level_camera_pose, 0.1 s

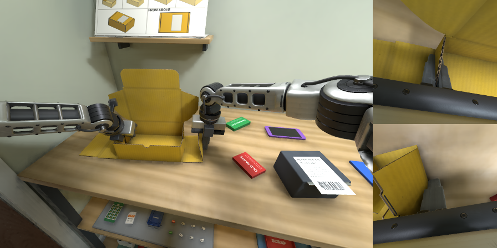R 69 383 423, -5 100 0, 100 5 -7, 0. L -232 377 482, 5 78 62, 100 0 -8, 2. Base. Head 0 34. Camera 1196, 0 56 83, 100 0 0
R517596356495600500600505493000 L442594370505578562600500492002 B500500500 E500500

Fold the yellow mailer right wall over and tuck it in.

R515596356486599500599514494000 L442598370505578562600500491000
